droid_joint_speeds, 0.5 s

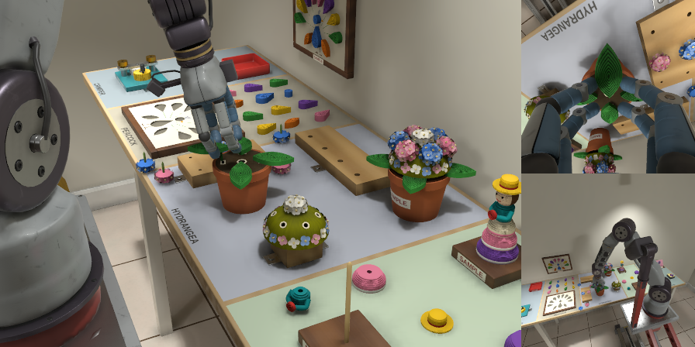R joints -50 31 124 -34 22 15, 610 327 122, 23 -6 -97, 40 92 4, 26, tips 19 -20 147, 18 23 147, -18 21 146, -18 -20 146. Torso joints 449. Base. Camera 304 -577 585, 33 81 -48, 92 -39 -4

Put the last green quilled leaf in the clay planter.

[0.01, 0.03, -0.01, -0.04, -0.03, 0.03, 0.81, 0.000, 0.000, 0.000, 0.000, 0.000, 0.000, 0.000, 0.000, 0.000, 0.000, 0.000, 0.000, 0.000, 0.000, 0.000, 0.000]
